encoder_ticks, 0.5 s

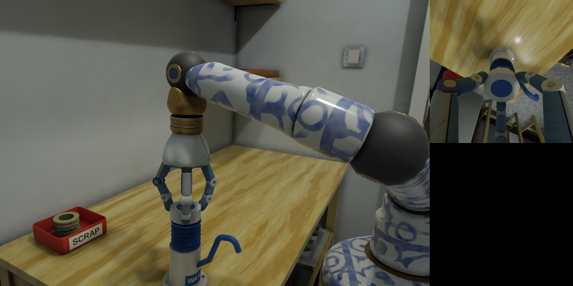R joints 111 -66 78 85 67 102 168, 509 192 162, 1 0 -100, -99 16 -1, 52, tips 0 -34 146, 29 18 146, -30 17 146. Torso joints 389. Base. Camera 320 719 428, 24 -94 -24, -97 -26 3
3312,1292,2941,3017,2814,3210,3960,52,0,-34,146,29,18,146,-30,17,146,389,0,0,2048

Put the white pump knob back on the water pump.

3309,1317,2969,3015,2786,3188,3756,58,0,-37,146,32,19,146,-33,18,146,389,0,0,2048
